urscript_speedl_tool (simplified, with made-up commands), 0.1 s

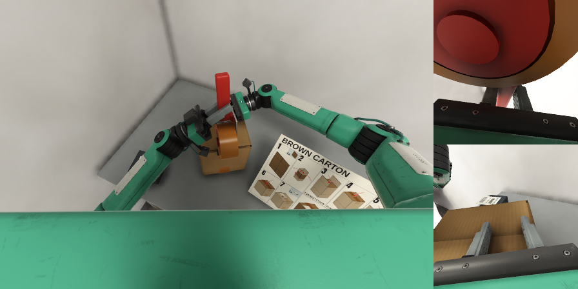R 2 565 487, -94 28 -21, -22 -1 98, 50. L 26 364 347, 81 -52 26, -16 23 96, 22. Base. Head 0 58. Camera 788, 0 85 52, 100 0 0

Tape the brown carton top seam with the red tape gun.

right: speedl(in_tool([0.000, 0.000, 0.000, 0.00, 0.00, 0.00]), a=5)
right: rq_move(138)
left: speedl(in_tool([-0.003, 0.105, 0.000, -0.26, -0.02, -0.40]), a=5)
left: rq_move(255)
set_base([0.000, 0.000, 0.00])
set_head([0.00, 0.00])
